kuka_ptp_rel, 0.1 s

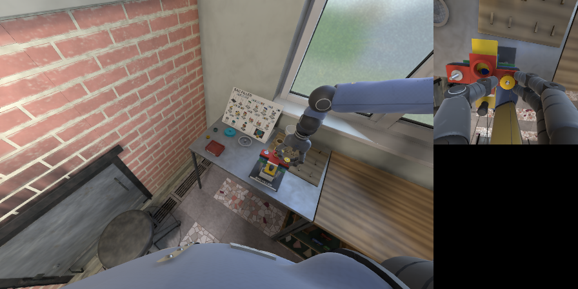R joints 106 58 -124 124 -69 -5 -87, 589 -355 1015, 0 -1 -100, -49 -87 0, 30, tips 0 -27 177, 15 26 178, -15 26 178. Torso joints 858. Base. Head 2 50. Camera 133 -6 1669, 64 3 -77, 4 -100 -1

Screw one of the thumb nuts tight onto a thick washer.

PTP_REL {A1 0.18, A2 -0.20, A3 -0.28, A4 0.04, A5 0.05, A6 -0.08, A7 -10.55}
GRIP(30.7)
